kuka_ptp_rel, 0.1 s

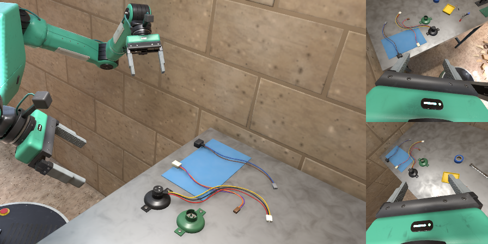R joints -4 63 41 133 -102 86 19, 462 -444 285, 73 18 -65, 18 -98 -7, 110. L joints 58 30 -33 112 -100 89 -13, 577 68 271, 22 -69 -69, -97 -25 -7, 90. Torso joints 624. Camera 622 -1033 757, 7 85 -52, 100 -3 9

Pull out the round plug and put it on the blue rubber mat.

R: PTP_REL {A1 -0.04, A2 -0.06, A3 -0.01, A4 0.02, A5 -0.05, A6 -0.02, A7 -0.04}
L: PTP_REL {A1 0.30, A2 -2.37, A3 -2.46, A4 -0.14, A5 -4.55, A6 -0.43, A7 4.50}
L: GRIP(85.0)
